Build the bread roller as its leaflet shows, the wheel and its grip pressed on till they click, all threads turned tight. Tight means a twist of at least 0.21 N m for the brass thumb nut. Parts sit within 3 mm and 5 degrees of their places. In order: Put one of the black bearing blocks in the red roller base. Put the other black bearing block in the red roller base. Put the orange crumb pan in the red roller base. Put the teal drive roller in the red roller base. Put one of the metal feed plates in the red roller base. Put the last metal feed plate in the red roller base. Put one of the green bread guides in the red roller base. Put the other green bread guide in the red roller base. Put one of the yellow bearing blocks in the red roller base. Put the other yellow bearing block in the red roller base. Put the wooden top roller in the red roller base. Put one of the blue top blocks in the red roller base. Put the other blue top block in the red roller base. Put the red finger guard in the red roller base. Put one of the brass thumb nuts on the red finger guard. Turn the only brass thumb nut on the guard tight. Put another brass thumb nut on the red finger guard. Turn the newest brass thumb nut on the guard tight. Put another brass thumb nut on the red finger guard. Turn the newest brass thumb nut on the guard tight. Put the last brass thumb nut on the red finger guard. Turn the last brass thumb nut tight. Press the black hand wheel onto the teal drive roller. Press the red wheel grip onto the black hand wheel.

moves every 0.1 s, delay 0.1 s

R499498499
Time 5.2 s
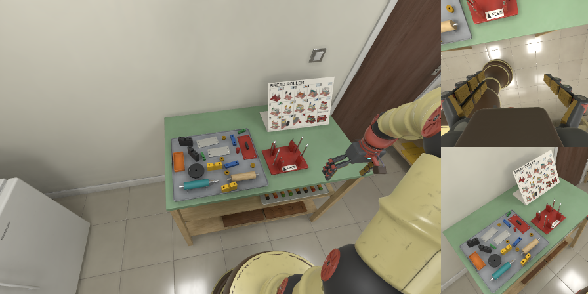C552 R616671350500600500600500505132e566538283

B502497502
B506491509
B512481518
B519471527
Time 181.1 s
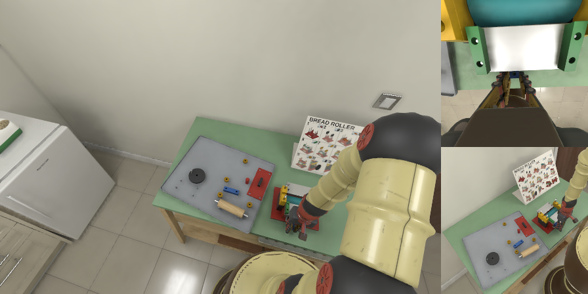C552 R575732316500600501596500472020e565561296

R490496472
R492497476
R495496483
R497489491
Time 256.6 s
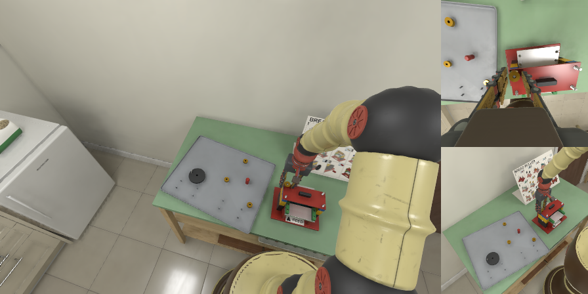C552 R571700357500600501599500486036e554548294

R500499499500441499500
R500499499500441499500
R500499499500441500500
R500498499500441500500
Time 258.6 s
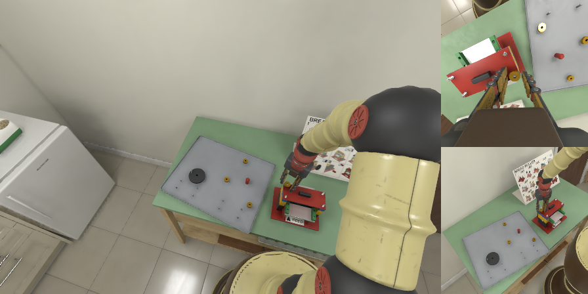C552 R571700357500600501422499562036e554547294

hold
hold
hold
R499499499500500500464
hold
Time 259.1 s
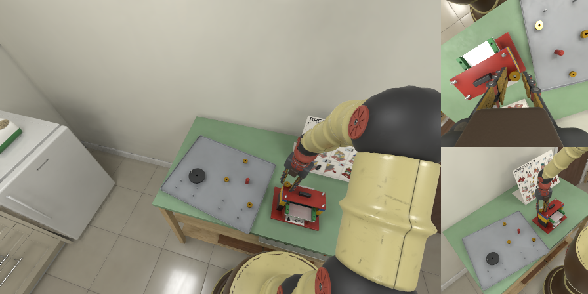C552 R571700357500600501425499566036e554547294

hold
hold
hold
hold
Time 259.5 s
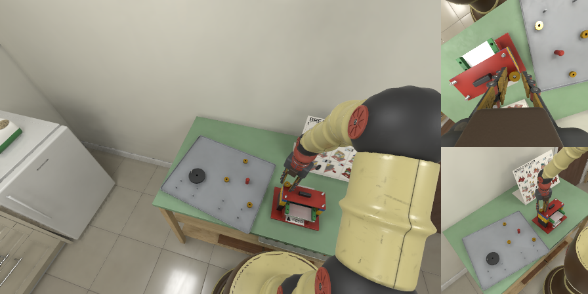C552 R571700357500600501425499566029e554547294

hold
hold
hold
hold
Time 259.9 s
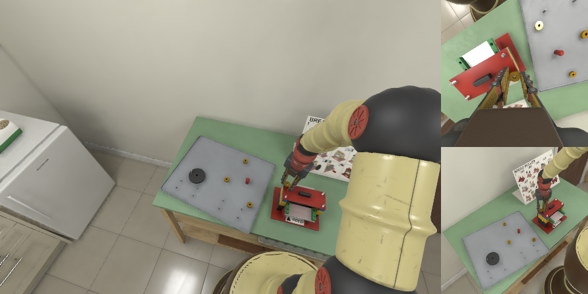C552 R571700357500600501425499566026e554547294

R501498499500512500500
R501498499500534500500
R501498499500551500500
R501498499500557500500
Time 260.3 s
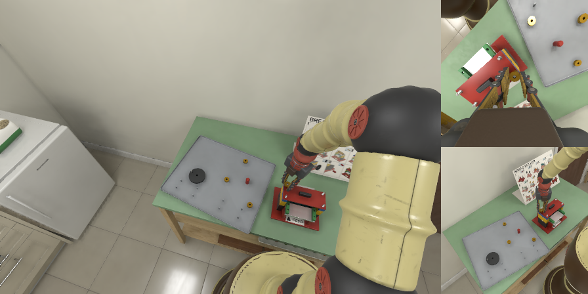C552 R571700357501600501456499590025e554547294

R501498499501558500500
R501498499501558500500
R501498498501559501500
R501499498501559501500
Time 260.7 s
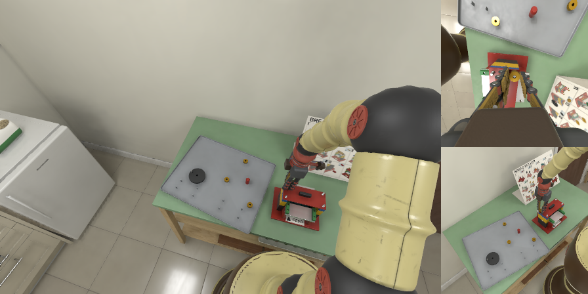C552 R571700357501600501534499594025e554547294

R501499498501558501500
R501499498500558500500
R501499498500558500500
R501499498500558501500
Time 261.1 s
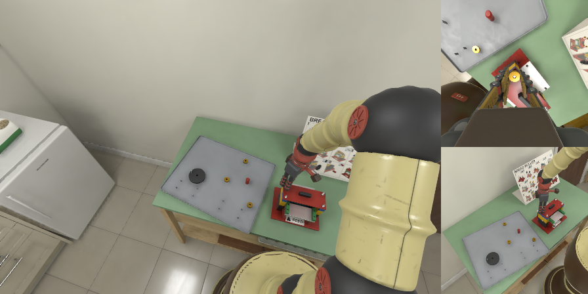C552 R571700357501600501591499541025e554547294

R501499497501558501500
R500499497501559501500
R500499497500559501500
R500499497500558501500
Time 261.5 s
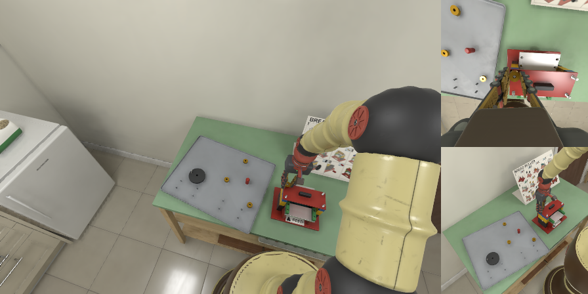C552 R571700357501600502592500462025e554547294

R500499497500558501500
R500499498500558501500
R500499498500558501500
R500499498501558501500
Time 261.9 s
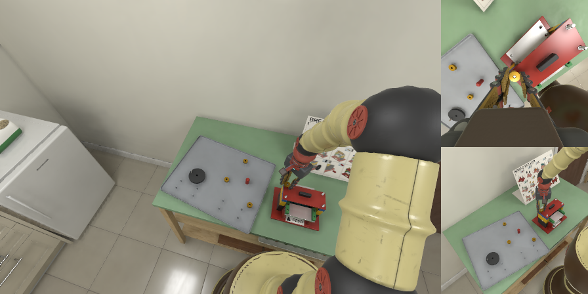C552 R571700357501600501537500407025e554548294

R500499498501558501500
R499499498501558501500
R499499498501558501500
R499499498501558501500
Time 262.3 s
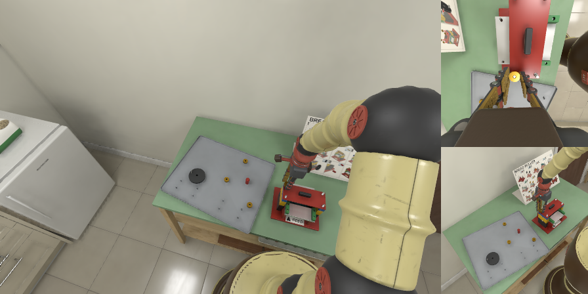C552 R571700357501600501458501409025e554548294

R499499498501558501500
R499499499501559500500
R500499499500559500500
R500499499501558501500
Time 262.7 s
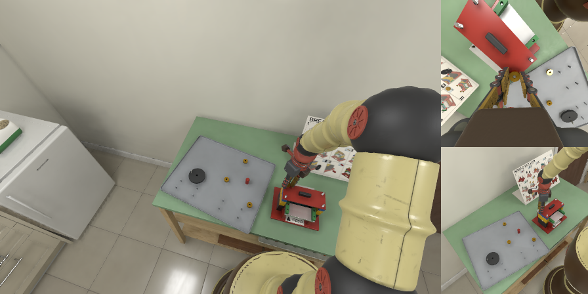C552 R571700357501600501405501468025e554548295

R500499499501546500511
R500499499500525500500
hold
Re498506495
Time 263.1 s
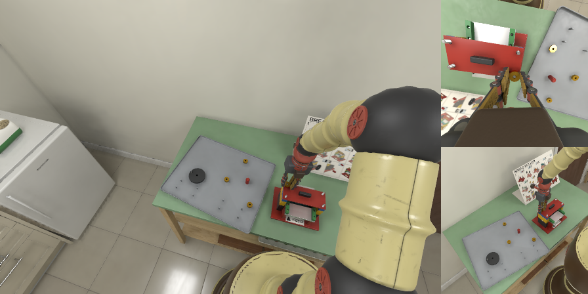C552 R571700357501600501400501509027e554548295

hold
hold
R500498499501487500500
R500498500500466500500
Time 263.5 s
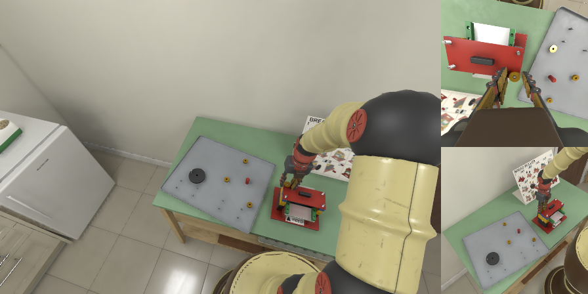C552 R571700357501600501400501504036e554548294

R500498499500448500500
R500498499500441500500
R500499499500441499500
R500499499500441499500
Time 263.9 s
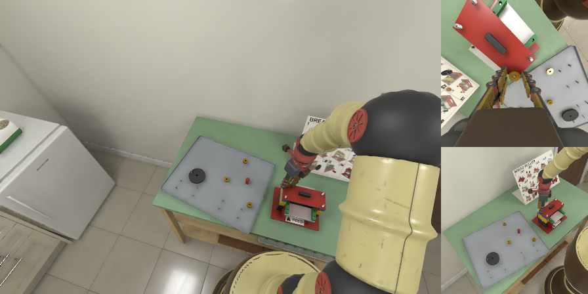C552 R571700357501600502425502434036e554548293

R500499498499441499500
R500498498499441500500
R500498499500441500500
R500498499500441500500
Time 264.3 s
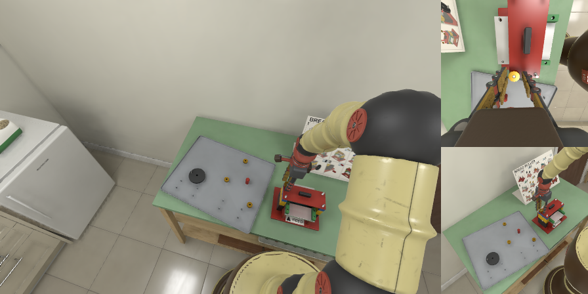C552 R571700357501600501497501400036e554548294

R500499499500441499500
R500499499500441499500
R500499499500440499500
R500498499499440500500
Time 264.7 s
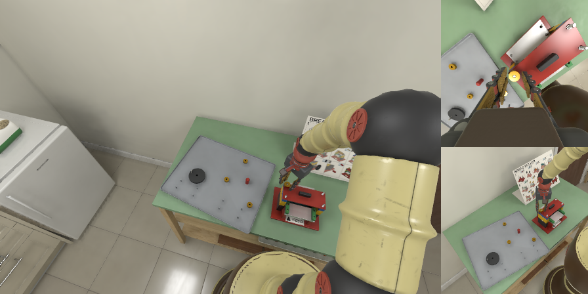C552 R571700357501600502571501430036e554548294

R500498499499441500500
R500499499500441499500
R500499499500441499500
R500498498500441499500
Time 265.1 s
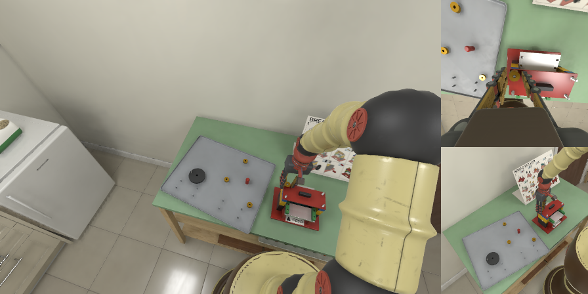C552 R571700357501600501600499505036e554548294

R500498499500441500500
R500499499500441500500
R500499499500441499500
R500499499500441499500
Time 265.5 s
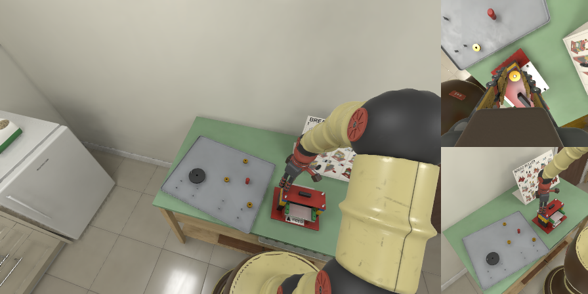C552 R571700357501600501565499576036e554548294

R500498499500441499500
R500498499500441499500
R500498499500440499500
R500499499499440500500
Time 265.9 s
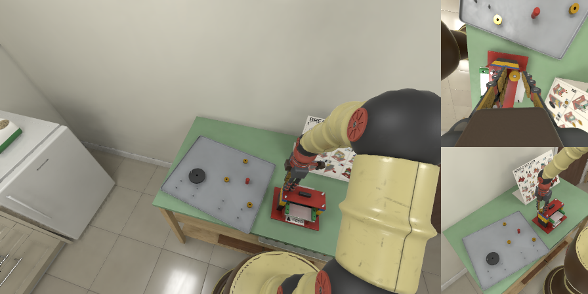C552 R571700357501600502488499599036e554548294

R500499499499441500500
R500499499500441499500
R500498499500453499500
R500498498500475500500
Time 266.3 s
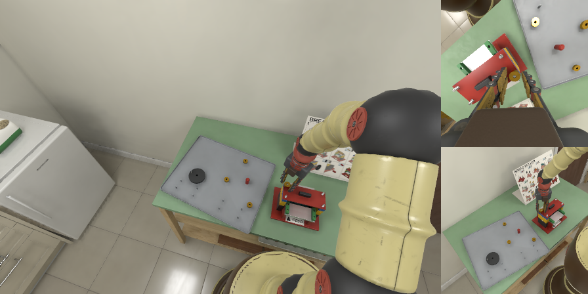C552 R571700357501600501422500562036e554548294

R500498499
hold
hold
R500498499500493500500
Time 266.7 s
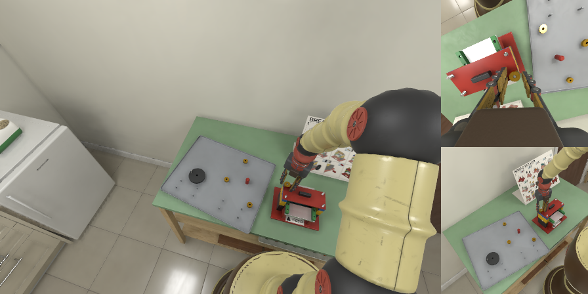C552 R571700357501600501418500557036e554548294

R500498500500487500464
R500498500500489500500
hold
hold
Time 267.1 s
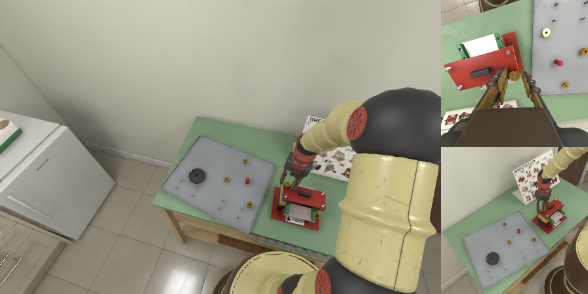C552 R571700357501600501411500546036e554548294

hold
hold
hold
hold
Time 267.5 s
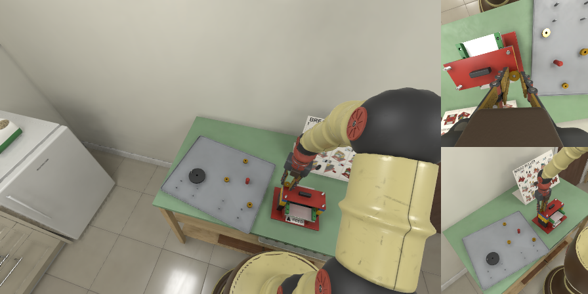C552 R571700357500600501412500547025e554548294

hold
hold
R501499498500504500500
R501499498501522500500
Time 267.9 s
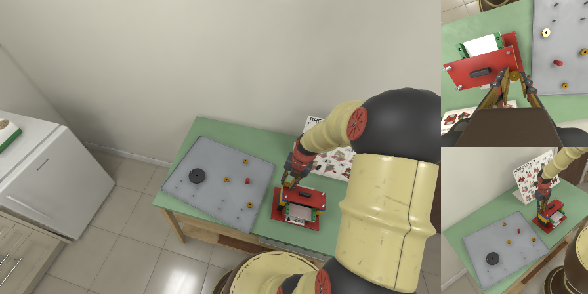C552 R571700357500600501412500548025e554548294

R501499498501542500500
R501499498500554500500
R500499498500556501500
R500499498500557501500
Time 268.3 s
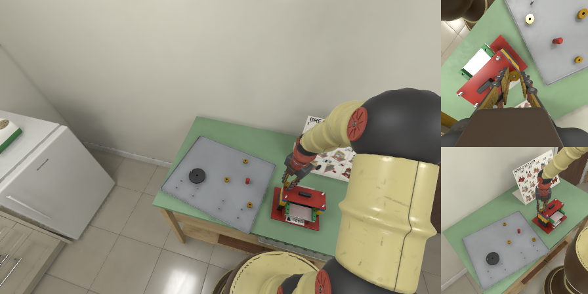C552 R571700357501600501459499591025e554548294

R500499498500557501500
R500499498500557501500
R500499498501556501500
R500499498501556500500
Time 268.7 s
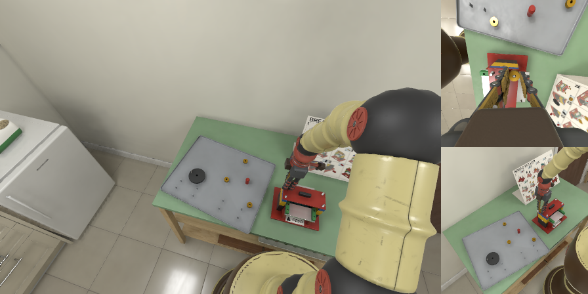C552 R571700357501600501536499593025e554548294

R500499499500557500500
R500499499500557501500
R500499499501556501500
R500499499501556501500
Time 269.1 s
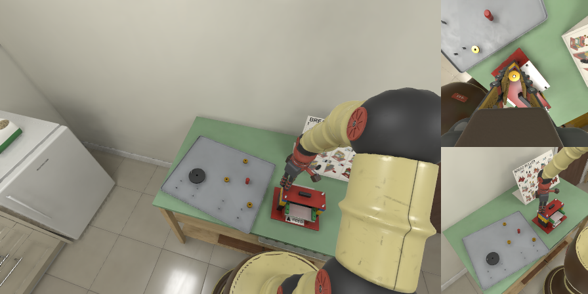C552 R571700357501600501591499541025e554548294

R499499499500556501500
R499499499500557501500
R500499500501557501500
R500499500501557501500
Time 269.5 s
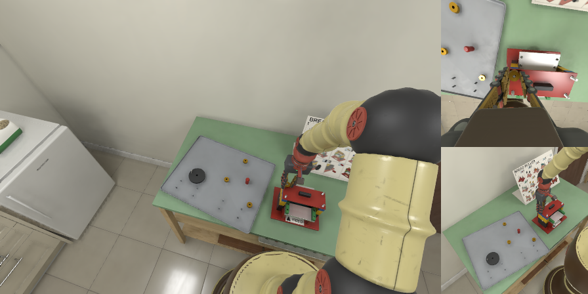C552 R571700357501600501593499464025e554548294

R500499500501556501500
R500499500501556501500
R500499500501556501500
R500499500501557501500
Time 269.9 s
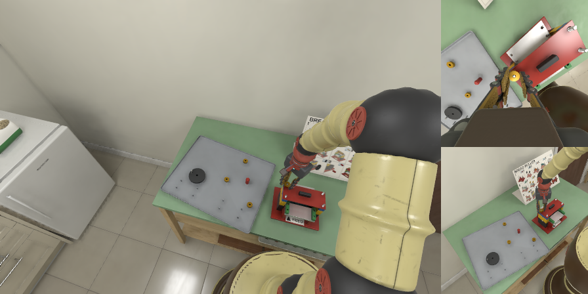C552 R571700357501600500541500409025e554548295

R500499500502557500500
R500499500502556500500
R501499500502556500500
R501499500501557501500
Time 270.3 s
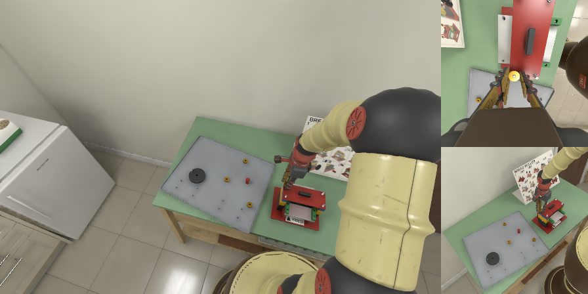C552 R571700357501600501465501406025e554548295

R501499500501557500500
R501499500501556500500
R501499500501556500500
R501499499501557500500
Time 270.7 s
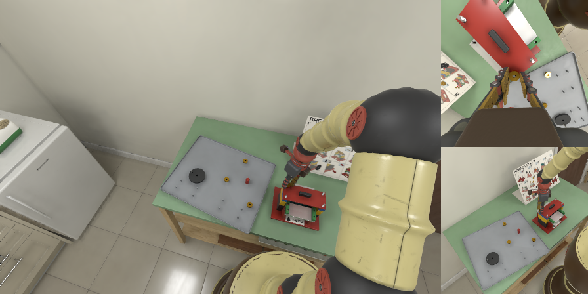C552 R571700357500600501409501458025e554548295

R501499499501553500511
R501499499501535500500
hold
hold
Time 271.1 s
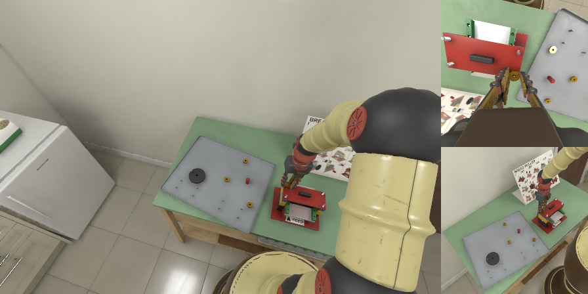C552 R571701357500600501400500508029e554548295

hold
hold
R500498499500497500500
R500498499500479500500
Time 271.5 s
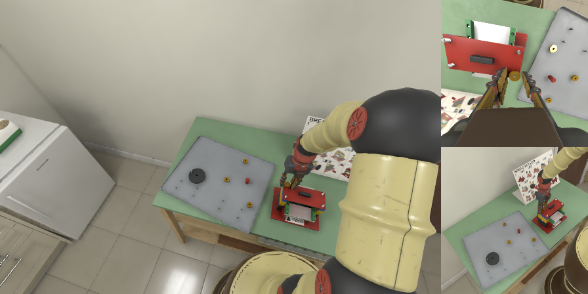C552 R571701357501600501400500506036e554548294

R500499499500459499500
R500499499500448499500
R500499499500446500500
R500498499500445500500
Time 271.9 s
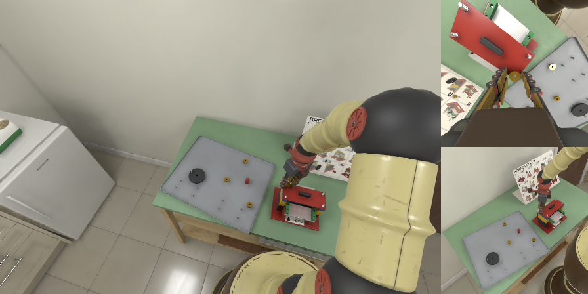C552 R571701357501600501416501446036e554548294

R500498498500445500500
R500498498500445499500
R500499499500445499500
R500499499500445499500
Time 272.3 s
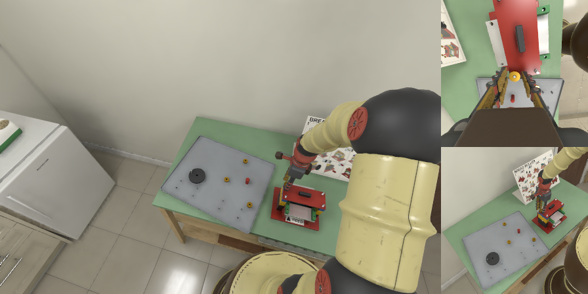C552 R571701357501600502477502403036e554548294

R500499499499445499500
R500498499499445499500
R500498499499446500500
R500498499500446500500
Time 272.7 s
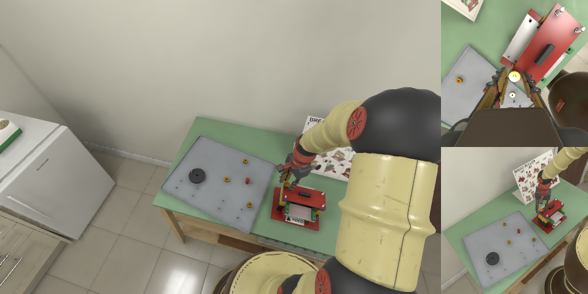C552 R571700357501600501550501414036e554548294

R500499499500445500500
R500499499500445499500
R500499499500445499500
R500498499500445500500
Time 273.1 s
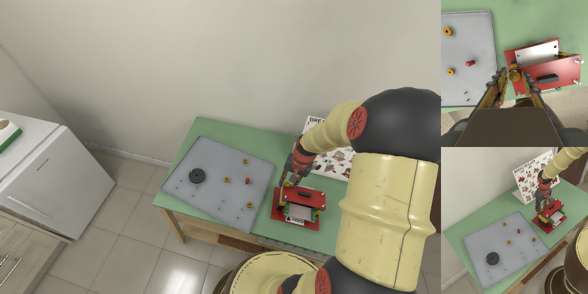C552 R571701357501600502596500472036e554548295

R500498499499445500500
R500498499500446499500
R500499499500446499500
R500499498500445499500
